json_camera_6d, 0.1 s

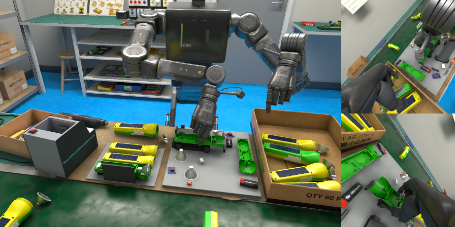R 108 88 888, -24 82 51, -16 49 -86, 22, tips 15 22 124, 16 71 126, 7 45 62, -10 43 56, -22 42 51. L 347 -27 863, -1 87 49, 51 -42 75, 39, tips 15 -10 124, 15 -83 125, 6 -44 74, -10 -40 66, -22 -39 60. Camera 1322, 1 -87 -50
{"right": {"position": [0.108, 0.088, 0.888], "rotation": [0.958, 0.286, -0.014, -0.159, 0.489, -0.858], "gripper": 0.022, "thumb": [0.015, 0.022, 0.124], "index": [0.016, 0.071, 0.126], "middle": [0.007, 0.045, 0.062], "ring": [-0.010, 0.043, 0.056], "little": [-0.022, 0.042, 0.051]}, "left": {"position": [0.347, -0.027, 0.863], "rotation": [-0.861, -0.257, 0.439, 0.508, -0.421, 0.751], "gripper": 0.039, "thumb": [0.015, -0.010, 0.124], "index": [0.015, -0.083, 0.125], "middle": [0.006, -0.044, 0.074], "ring": [-0.010, -0.040, 0.066], "little": [-0.022, -0.039, 0.060]}}

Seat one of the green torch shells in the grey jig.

{"right": {"position": [0.108, 0.094, 0.891], "rotation": [0.958, 0.286, -0.013, -0.158, 0.490, -0.857], "gripper": 0.006, "thumb": [0.016, 0.039, 0.120], "index": [0.018, 0.053, 0.121], "middle": [0.007, 0.044, 0.063], "ring": [-0.010, 0.042, 0.056], "little": [-0.021, 0.041, 0.051]}, "left": {"position": [0.347, -0.027, 0.863], "rotation": [-0.861, -0.257, 0.439, 0.509, -0.421, 0.751], "gripper": 0.039, "thumb": [0.015, -0.010, 0.124], "index": [0.015, -0.083, 0.125], "middle": [0.006, -0.044, 0.074], "ring": [-0.010, -0.040, 0.066], "little": [-0.021, -0.039, 0.059]}}
